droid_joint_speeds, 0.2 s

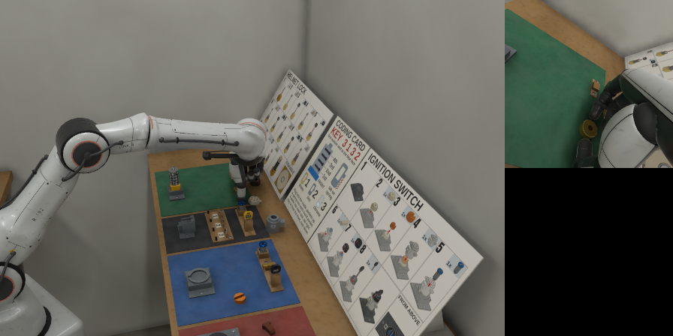R joints 23 36 70 20 75 -104, 740 -134 -2, 2 3 -100, 71 71 3, 21, tips 24 37 154, 24 97 156, 9 62 105, -14 57 94, -30 56 85. Torso joints 329. Base. Camera -207 -997 800, 66 57 -49, 64 -76 -1

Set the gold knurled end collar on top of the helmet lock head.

[0.00, 0.00, 0.00, 0.00, 0.00, 0.00, 0.89, 0.000, 0.030, 0.000, -0.001, -0.023, -0.001, 0.000, 0.000, 0.000, 0.000, 0.000, 0.000, 0.000, 0.000, 0.000, 0.000, 0.000, 0.000, 0.00]
